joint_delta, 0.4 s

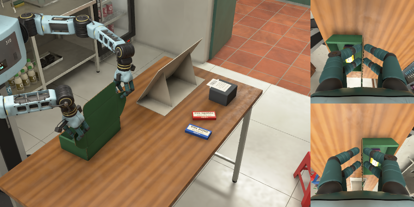R joints 88 33 -90 75 96 -81 -131, 567 -137 972, 2 18 -98, -99 13 1, 7, tips 19 -13 129, 19 10 128, -19 11 128, -19 -11 128. L joints 91 26 -95 53 -77 83 20, 609 176 973, -3 -18 -98, 99 -12 0, 3, tips 19 11 128, 19 -8 127, -19 -8 127, -19 9 127. Torso joints 718. Base. Camera 1302 -1032 1984, -32 73 -61, 92 39 0

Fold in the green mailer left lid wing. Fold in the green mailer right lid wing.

R500500500500500501499513t500497502i500507503m500506503r500494503 L501500499500501500499518t500506503i500492505m500492504r500508504 B500500500
